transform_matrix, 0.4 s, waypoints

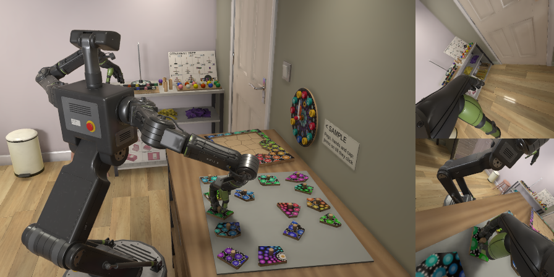R -66 -619 31, 0 0 -100, 34 94 0, 10, tips 15 34 125, 24 60 126, 6 60 126, -10 40 66, -21 39 59. L 410 269 235, 0 0 -100, -100 0 0, 96, tips 15 12 123, 21 -106 124, 4 -106 125, -13 -107 122, -28 -104 102. Base. Camera -999 -1102 748, 80 45 -40, 49 -87 0
right matrix: -0.939 0.345 -0.005 -0.066 0.345 0.939 0.004 -0.619 0.006 0.002 -1.000 0.031; gripper: 0.010; thumb: 0.015 0.034 0.125; index: 0.024 0.060 0.126; middle: 0.006 0.060 0.126; ring: -0.010 0.040 0.066; little: -0.021 0.039 0.059
left matrix: 0.000 -1.000 -0.001 0.410 -1.000 0.000 0.000 0.269 0.000 0.001 -1.000 0.235; gripper: 0.096; thumb: 0.015 0.012 0.123; index: 0.021 -0.106 0.124; middle: 0.004 -0.106 0.125; ring: -0.013 -0.107 0.122; little: -0.028 -0.104 0.102
base: 0.000 0.000 0.000

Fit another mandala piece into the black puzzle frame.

right matrix: -0.939 0.345 -0.005 -0.066 0.345 0.939 0.004 -0.619 0.006 0.002 -1.000 0.037; gripper: 0.000; thumb: 0.015 0.041 0.123; index: 0.023 0.055 0.125; middle: 0.006 0.058 0.124; ring: -0.010 0.040 0.063; little: -0.021 0.039 0.056
left matrix: 0.000 -1.000 -0.002 0.411 -1.000 0.000 -0.002 0.269 0.002 0.002 -1.000 0.235
